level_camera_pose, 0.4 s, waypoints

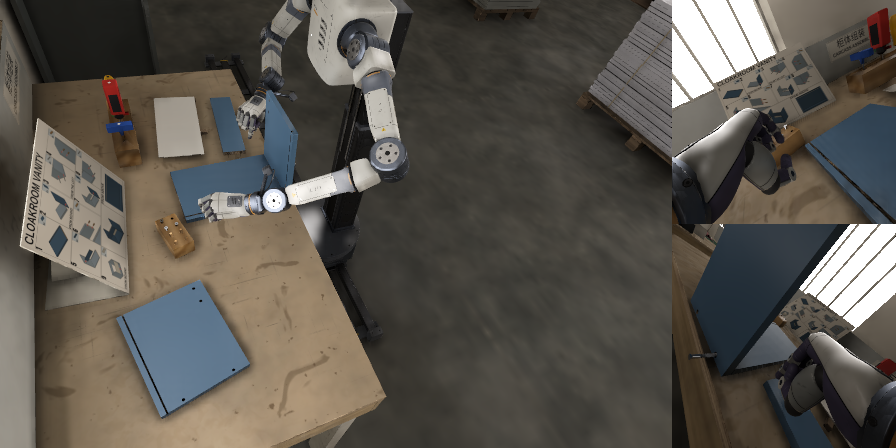R -151 973 1178, -18 88 -44, -34 -47 -82, 0, tips 21 44 80, 17 47 124, 6 44 75, -10 41 66, -23 39 60. L -211 955 791, -51 84 17, 85 47 22, 9, tips 17 -30 106, 18 -65 108, 6 -43 74, -10 -40 66, -22 -39 60. Base. Camera 1888, 13 76 63, 99 -16 0
R462743545482588456466453418000t500500500i500500500m500500500r500500500l500500500 L447739448449584517585547522009t500500500i500500500m500500500r500500500l500500500 B500500500

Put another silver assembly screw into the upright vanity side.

Rt501501500i500501501m500499500r500500501 L418741441485599498591515540010m500499499
